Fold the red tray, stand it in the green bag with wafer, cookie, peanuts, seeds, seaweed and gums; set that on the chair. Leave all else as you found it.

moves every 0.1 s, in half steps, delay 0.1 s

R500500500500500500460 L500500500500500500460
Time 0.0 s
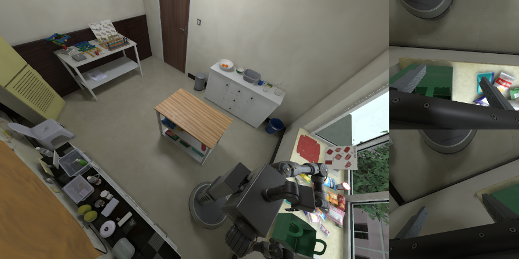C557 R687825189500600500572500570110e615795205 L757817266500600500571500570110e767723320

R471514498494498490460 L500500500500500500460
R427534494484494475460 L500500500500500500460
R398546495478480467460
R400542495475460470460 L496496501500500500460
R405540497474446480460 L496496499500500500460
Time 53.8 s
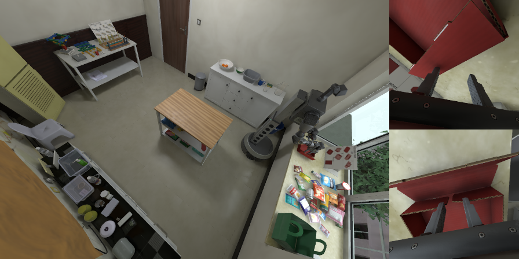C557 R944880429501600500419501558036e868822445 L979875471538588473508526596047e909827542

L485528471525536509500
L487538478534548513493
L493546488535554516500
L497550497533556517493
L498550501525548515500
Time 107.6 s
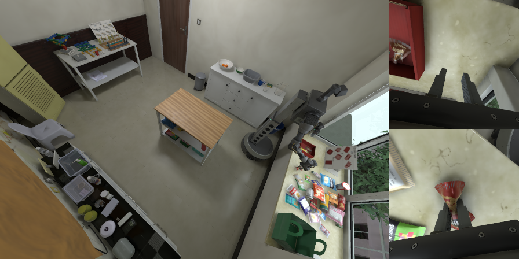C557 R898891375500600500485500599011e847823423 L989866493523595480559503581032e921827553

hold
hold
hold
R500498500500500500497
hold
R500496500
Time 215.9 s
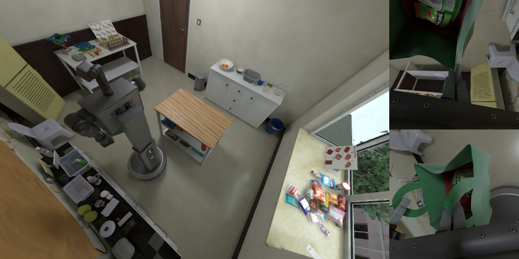C557 R296812494452587488573547550002e368761551 L259811475466579551416498446002e326791393

B525500500
B513500500
B507500500
B510500500
B520500500
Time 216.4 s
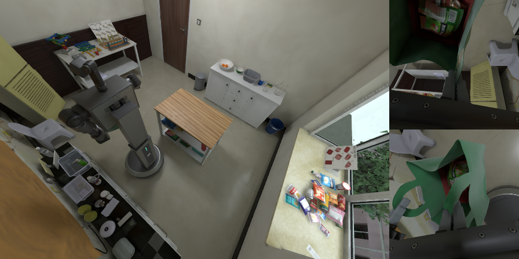C557 R288811499452587488572547550002e361761555 L251811480465579551416498446002e319791398

B532500500
B543500501
B553500501
B559500501
B563500501
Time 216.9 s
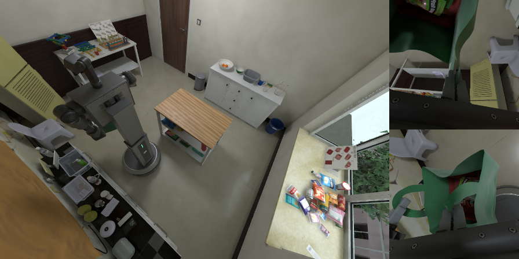C557 R270811511452587488572547550002e341761568 L233811491465579551416498446002e299791411

B567500501
B568500501
B567500500
B564500500
B561500501
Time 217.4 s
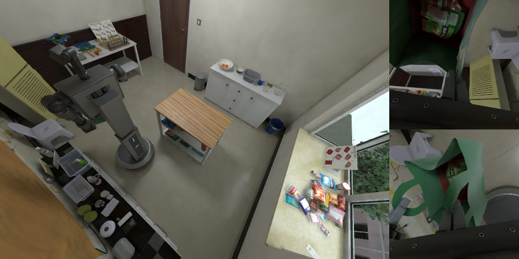C557 R240812530452587488572547550002e311761587 L203811510465579551416498446002e270791430

B554500501
B546500501
B535500500
B525500500
B514500500
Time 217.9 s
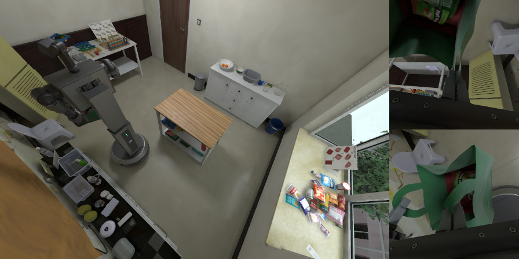C557 R219812543452587487572547550002e292761599 L182811524465579550416498446002e251791442

hold
hold
hold
hold
hold
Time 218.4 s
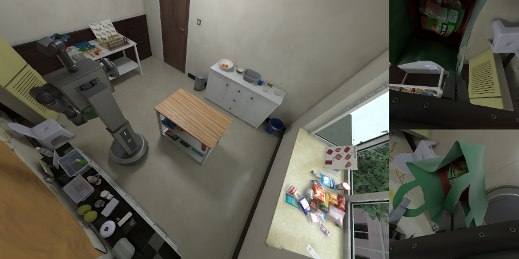C557 R218811544452587488572547551002e291761600 L181810524465579551416498446002e250791442

hold
hold
hold
hold
hold
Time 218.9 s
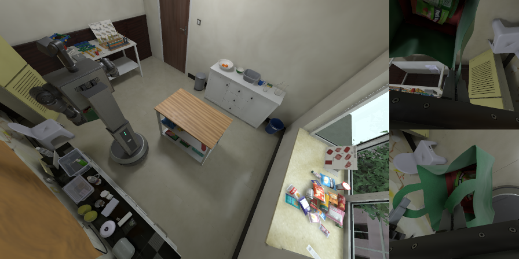C557 R218811544452587488572547551002e291761600 L181811524465579550416498446002e250791442

hold
hold
hold
hold
hold
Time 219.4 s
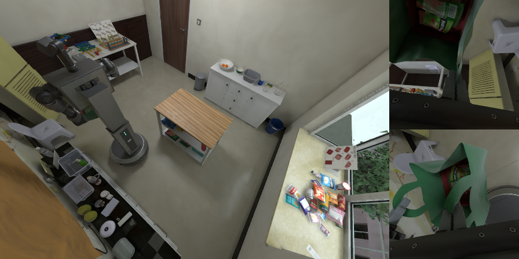C557 R218811544452587488572547551002e291761600 L181811524465579550416498446002e250791442

hold
hold
hold
hold
hold
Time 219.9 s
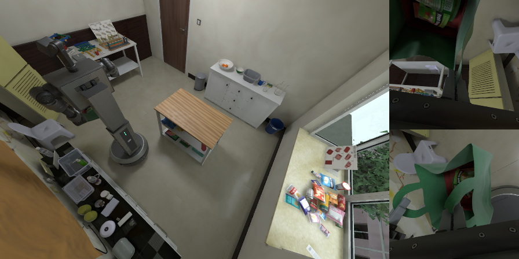C557 R218811544452587488572547551002e291761600 L181811524465579550416498446002e250791442

hold
hold
hold
hold
hold
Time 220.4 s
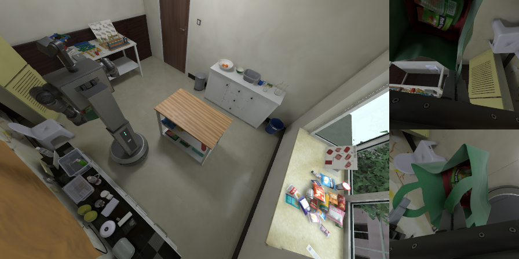C557 R218811544452587488572547551002e291761600 L181811524465579550416498446002e250791442

B502500500
B509500500
B520500500
B533500501
B544500501
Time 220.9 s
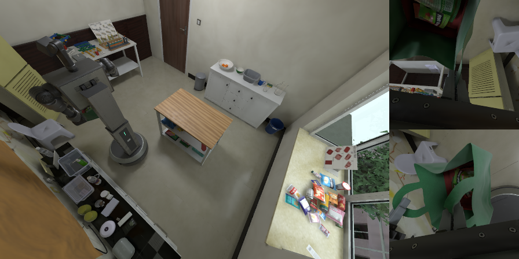C557 R214811546451587488572547551002e285761604 L177810527465579551416497446002e244791446

B553500501
B560500501
B564500501
B567500501
B567500502
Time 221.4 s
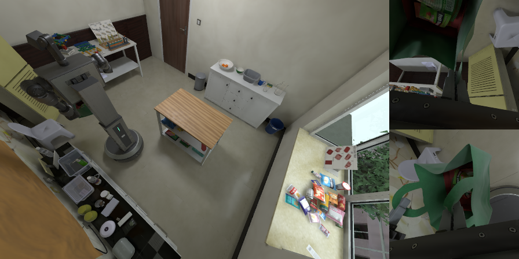C557 R188811563452587488572547551002e258761621 L151811543465579550416498445002e218791463

B564500502
B558500501
B551500501
B542500501
B530500501
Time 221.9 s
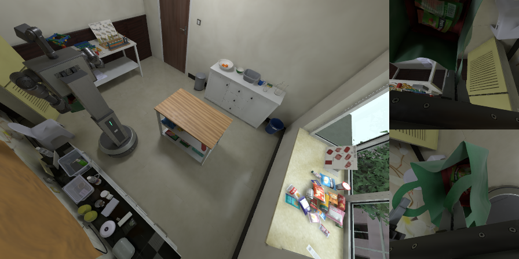C557 R163812578452587487572547551002e236761634 L126811558465579550416498445002e196791477

B518500500
B508500500
B509500500
B518500500
B531500500
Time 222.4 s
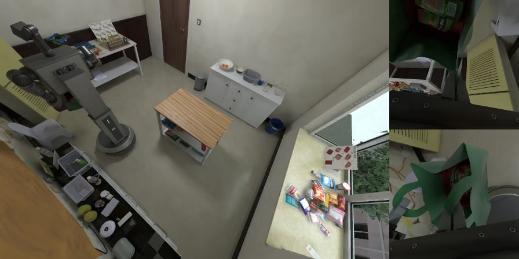C557 R155811583452587487572547551002e228761640 L119810563465579550417498445002e188791482

B543500500
B553500501
B560500501
B565500502
B566500501
